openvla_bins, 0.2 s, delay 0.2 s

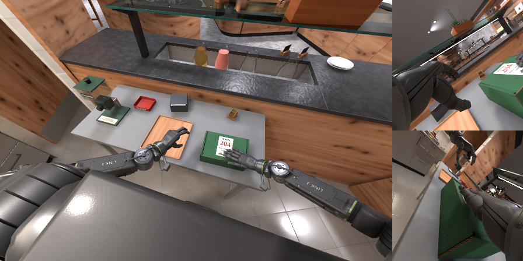R 201 173 667, -30 35 89, -77 -64 0, 21, tips 47 87 62, 23 121 81, 2 122 93, -14 117 86, -33 104 71. L -58 39 620, 49 6 87, -42 89 17, 57, tips 13 -4 104, 19 -74 105, 6 -74 105, -8 -34 56, -18 -33 50. Base. Head 17 56. Camera 1502, 0 -56 -83

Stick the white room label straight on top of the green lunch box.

159 127 115 126 134 134 69 128 128 128 128 128 127 126 132 123 127 129 127 128 128 128 128 128 128 128 128 128 180 128 128 128 128 128 128 128 128 128 128 128 128 128 128 128 128 128 128 128 128
